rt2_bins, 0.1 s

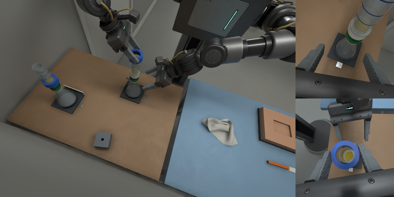R 509 -261 298, -16 55 -82, 96 28 0, 54. L 517 -198 171, 13 -66 -74, -98 -19 0, 80. Camera 873 -138 685, -46 -5 -89, -32 94 12

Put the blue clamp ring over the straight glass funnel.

0 128 128 125 128 128 128 151 128 128 128 128 128 128 69
